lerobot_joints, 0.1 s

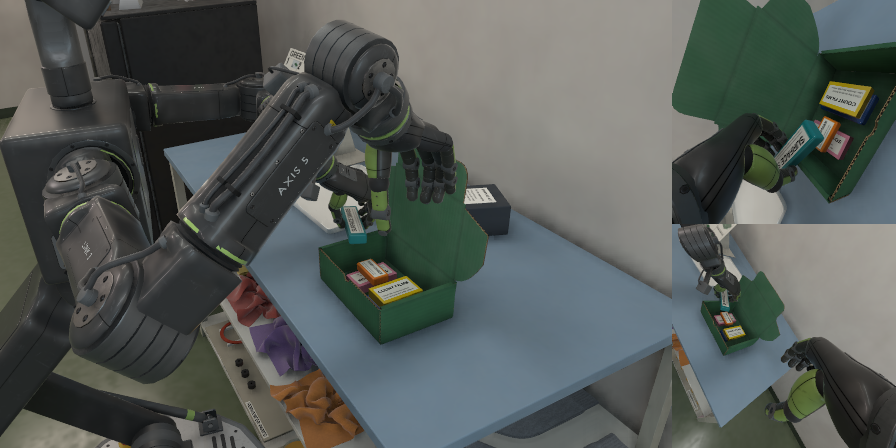R joints 101 83 -60 94 109 -93 -20, 398 -423 1122, 7 0 -100, 78 63 5, 67, tips 15 5 125, 21 88 125, 4 88 125, -12 88 122, -28 90 109. L joints 85 8 -89 101 46 -99 71, 472 -28 887, 6 30 -95, -97 22 1, 29, tips 15 -25 124, 21 -69 125, 5 -70 125, -12 -66 121, -27 -67 109. Torso joints 342. Base. Camera 147 -986 1437, 25 84 -48, 95 -31 -3
{"right_j1.pos": 101.0, "right_j2.pos": 82.7, "right_j3.pos": -59.6, "right_j4.pos": 94.4, "right_j5.pos": 109.4, "right_j6.pos": -93.1, "right_j7.pos": -20.3, "right_grip.pos": 70, "right_thumb_x.pos": 15.2, "right_thumb_y.pos": 5.4, "right_thumb_z.pos": 124.6, "right_index_x.pos": 21.4, "right_index_y.pos": 87.5, "right_index_z.pos": 125.4, "right_middle_x.pos": 3.8, "right_middle_y.pos": 87.9, "right_middle_z.pos": 125.3, "right_ring_x.pos": -12.3, "right_ring_y.pos": 88.1, "right_ring_z.pos": 122.0, "right_little_x.pos": -27.6, "right_little_y.pos": 90.5, "right_little_z.pos": 108.7, "left_j1.pos": 85.5, "left_j2.pos": 8.4, "left_j3.pos": -89.2, "left_j4.pos": 101.4, "left_j5.pos": 46.1, "left_j6.pos": -98.7, "left_j7.pos": 70.5, "left_grip.pos": 30, "left_thumb_x.pos": 15.0, "left_thumb_y.pos": -25.3, "left_thumb_z.pos": 123.9, "left_index_x.pos": 21.2, "left_index_y.pos": -68.9, "left_index_z.pos": 125.1, "left_middle_x.pos": 4.5, "left_middle_y.pos": -69.6, "left_middle_z.pos": 124.6, "left_ring_x.pos": -12.2, "left_ring_y.pos": -65.9, "left_ring_z.pos": 121.0, "left_little_x.pos": -27.4, "left_little_y.pos": -66.9, "left_little_z.pos": 109.3, "t1.pos": 341.8, "forward.pos": 0.0, "left.pos": 0.0, "turn_left.pos": 0.0}

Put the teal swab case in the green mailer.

{"right_j1.pos": 101.0, "right_j2.pos": 82.7, "right_j3.pos": -59.5, "right_j4.pos": 94.5, "right_j5.pos": 109.4, "right_j6.pos": -93.0, "right_j7.pos": -20.2, "right_grip.pos": 70, "right_thumb_x.pos": 14.9, "right_thumb_y.pos": 5.7, "right_thumb_z.pos": 124.5, "right_index_x.pos": 21.4, "right_index_y.pos": 87.6, "right_index_z.pos": 125.4, "right_middle_x.pos": 3.9, "right_middle_y.pos": 87.9, "right_middle_z.pos": 125.3, "right_ring_x.pos": -12.5, "right_ring_y.pos": 87.8, "right_ring_z.pos": 122.0, "right_little_x.pos": -27.8, "right_little_y.pos": 90.3, "right_little_z.pos": 108.7, "left_j1.pos": 84.5, "left_j2.pos": -3.6, "left_j3.pos": -88.8, "left_j4.pos": 86.0, "left_j5.pos": 45.3, "left_j6.pos": -101.1, "left_j7.pos": 73.2, "left_grip.pos": 15, "left_thumb_x.pos": 16.7, "left_thumb_y.pos": -41.4, "left_thumb_z.pos": 119.9, "left_index_x.pos": 20.4, "left_index_y.pos": -58.7, "left_index_z.pos": 123.0, "left_middle_x.pos": 4.6, "left_middle_y.pos": -63.9, "left_middle_z.pos": 122.3, "left_ring_x.pos": -12.7, "left_ring_y.pos": -65.7, "left_ring_z.pos": 120.9, "left_little_x.pos": -27.4, "left_little_y.pos": -67.0, "left_little_z.pos": 109.3, "t1.pos": 341.7, "forward.pos": 0.0, "left.pos": 0.0, "turn_left.pos": 0.0}
